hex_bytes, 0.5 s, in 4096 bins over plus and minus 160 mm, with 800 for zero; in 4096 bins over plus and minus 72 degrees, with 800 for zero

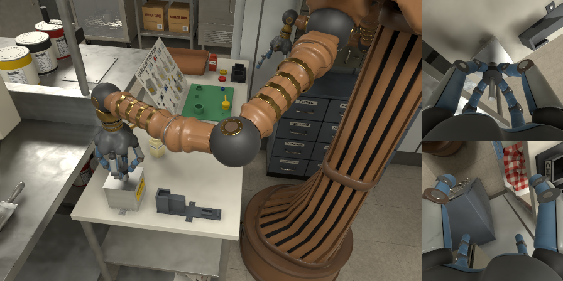R 410 827 1651, -8 100 5, -25 -7 97, 195, tips 0 -110 179, 109 0 179, 0 109 179, -109 0 179. L -274 760 729, 0 100 0, 100 0 0, 39, tips 0 28 179, 29 0 179, -1 -30 179, -29 0 178. Base. Camera 926, 2 65 76, 100 -4 0

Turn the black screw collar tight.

8008008008008008000008008008008008008008008008008008008007F17F57FC7FC7FFDDFE0E800800800800800800800800800800800800800800800
